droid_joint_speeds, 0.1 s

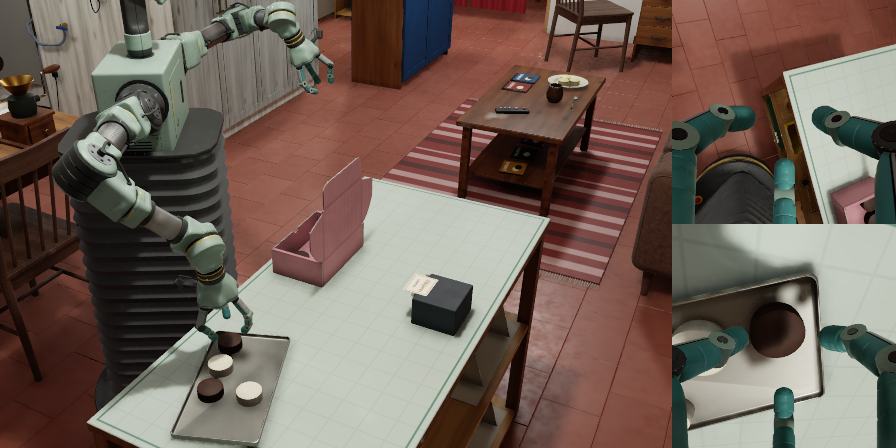R joints 26 101 -71 117 94 -42 -10, 253 -500 68, 13 12 -98, 75 63 18, 62, tips 0 -39 146, 34 19 147, -34 19 147. L joints 93 67 -75 127 -146 119 4, 472 347 334, 45 14 -88, 88 -25 41, 50, tips 0 33 147, 29 -17 147, -29 -16 147. Torso joints 413. Base. Camera 476 -1827 1097, 1 86 -50, 100 -2 -1

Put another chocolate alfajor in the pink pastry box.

[-0.08, -0.21, -0.10, -0.18, -0.25, 0.16, 0.05, 0.52, 0.000, 0.000, 0.000, 0.000, 0.000, 0.000, 0.000, 0.000, 0.000, 0.00, 0.00, 0.00, 0.00, 0.00, 0.00, 0.00, 0.65, 0.000, 0.000, 0.000, 0.000, 0.000, 0.000, 0.000, 0.000, 0.000, 0.000, 0.000, 0.000, 0.00]
